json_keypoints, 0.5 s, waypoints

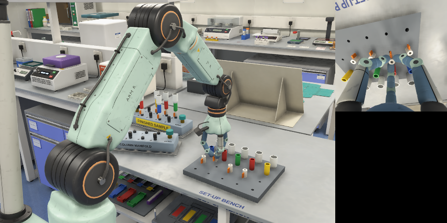R 501 -42 72, 1 0 -100, 68 74 1, 9, tips 0 -11 146, 11 7 146, -11 6 146. Base. Camera -403 -520 635, 74 56 -37, 59 -81 -4
{"arm": {"points": [499.9, -42.1, 191.9, 490.9, -52.6, 71.8, 510.5, -31.2, 72.0], "thumb": [0.0, -11.3, 145.8], "index": [11.4, 7.0, 146.0], "middle": [-11.4, 6.0, 145.6]}, "base": [0.0, 0.0, 0.000]}

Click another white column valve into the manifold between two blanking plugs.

{"arm": {"points": [506.2, 145.0, 235.0, 501.9, 136.9, 114.9, 511.9, 154.2, 115.0], "thumb": [0.0, -2.0, 141.0], "index": [-1.5, -0.5, 138.5], "middle": [0.8, -0.3, 138.7]}}
